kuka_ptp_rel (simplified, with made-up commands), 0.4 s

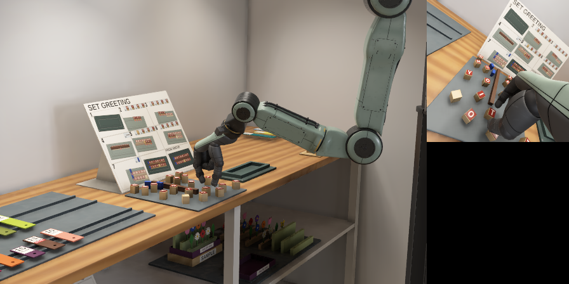R joints 7 0 112 -22 -82 34, 549 -120 909, 0 0 -100, 71 -70 0, 14, tips 20 32 149, 21 79 150, 8 52 90, -14 48 80. Torso joints 734. Base. Camera 586 1801 1419, -3 -98 -20, -100 2 1

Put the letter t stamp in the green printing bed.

PTP_REL {A1 0.58, A2 0.36, A3 -2.00, A4 0.20, A5 1.72, A6 0.11}
